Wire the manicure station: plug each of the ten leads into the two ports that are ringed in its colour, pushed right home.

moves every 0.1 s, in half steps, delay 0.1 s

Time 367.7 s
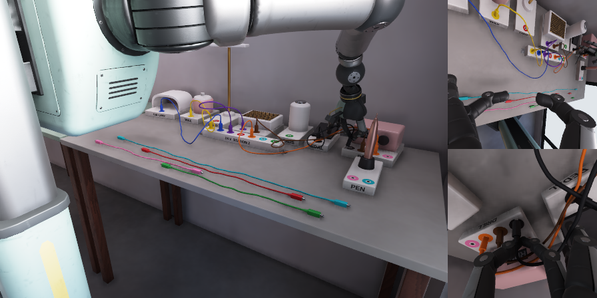C523 R608579469529592525453491588000t500492642i523578645m500502645r477578645e564486384 L433538513555583500572452450041t500530629i523397629m500472631r477398630e324480485

R479462483e503474483
R475456481e503472476
R472454481
R475460481t500532477i500499500m500453451r500499501
R480466485t500528482i500497501m500457460r500496502
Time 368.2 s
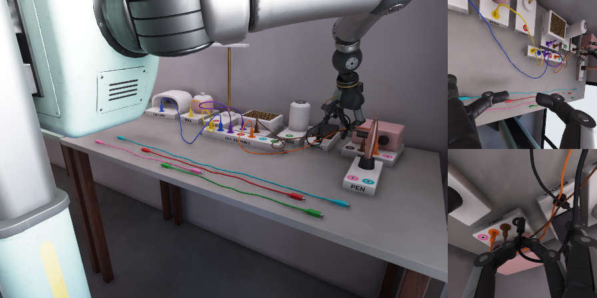C523 R601568465529592526453491588000t500492642i523578645m500502645r477578645e566478376 L433538513555583500572452450041t500530629i523397629m500472631r477398630e324480485

R485474489t500523486i500494502m500462469r500493503
R489482491t500518491i500494502m500468477
R493488493t500515493i500498501m500472482r500498501
R494494495i500502499r500502499
R498496497i500504499m500472481r500504498
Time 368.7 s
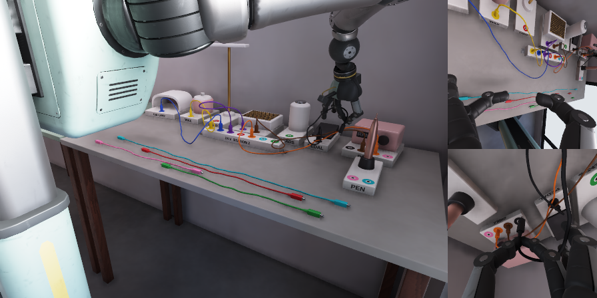C523 R598563463529592525453491588000t500491643i523572647m500502646r477572648e566477373 L433538513555583500572452450041t500530629i523397629m500472631r477398630e324480485

Ri500503499r500504498
Ri500502499r500503499
Ri500501499r500502499
hold
Rr500501500
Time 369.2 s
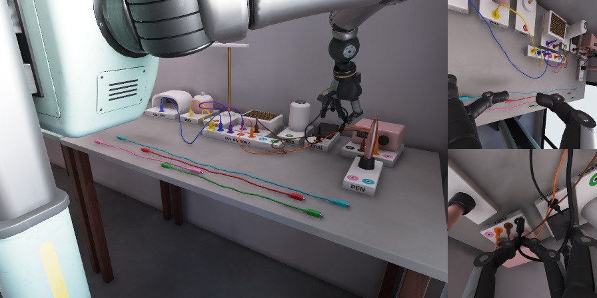C523 R598562463529592525453491588000t500491643i523576646m500502646r477576646e566477373 L433538513555583500572452450041t500530629i523397629m500472631r477398630e324480485

Ri500501500
R498498497
R486494490
R476492483500498503500
R461488476498498504500
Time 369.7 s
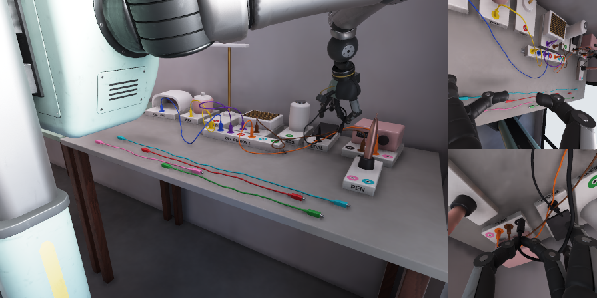C523 R595562461528593525452491587000t500491643i523578645m500502646r477578645e566476371 L433538513555583500572452450041t500530629i523397629m500472631r477398630e324480485

R448486468495498503500
R433486464495498503500
R421488460496498505500
R415488462496498505500e498484487
R414492468495498503500t500519490m500469478e497486500
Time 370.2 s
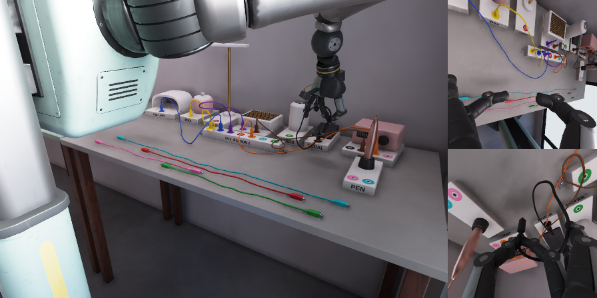C523 R579559453525594523451492587000t500491643i523578645m500502646r477578645e567475365 L433538513555583500572452450041t500530629i523397629m500472631r477398630e324480485

R411496474495498503500t500518491i500499500m500470479e497490510
R408500477495500506500t500519490m500469478
R408502484495500506500t500520489m500467476e492480527
R409508485495498503500t500522487i500501500m500464472e488472538
R409514488495498503500t500526484m500460466e488480545
